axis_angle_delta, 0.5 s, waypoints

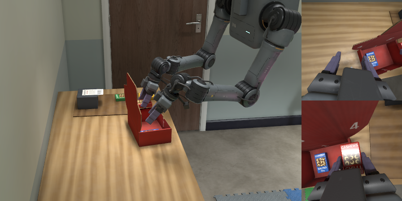R 537 -120 113, 42 -3 -91, -6 -100 0, 58. L 584 182 189, 53 -26 -81, -44 -90 0, 66. Base. Camera 1010 1579 948, -26 -87 -42, -96 29 1

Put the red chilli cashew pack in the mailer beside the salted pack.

right position: 0.1 7.2 -0.1; rotation: 0.14 -0.04 0.99 2.1; gripper: 5.5
left position: 0.0 0.0 0.0
base: 0.0 0.0 0.0
